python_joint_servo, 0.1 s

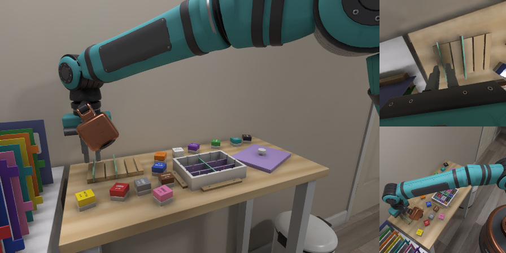R joints -29 29 75 0 75 -140, 832 417 53, 0 0 -100, -20 -98 0, 17. Camera 234 504 294, 80 -54 -27, -56 -83 1
arm.servo_j([-0.497, 0.511, 1.315, -0.005, 1.308, -2.444])
arm.gripper.move(0.017)

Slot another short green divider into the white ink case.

arm.servo_j([-0.497, 0.513, 1.324, -0.004, 1.297, -2.444])
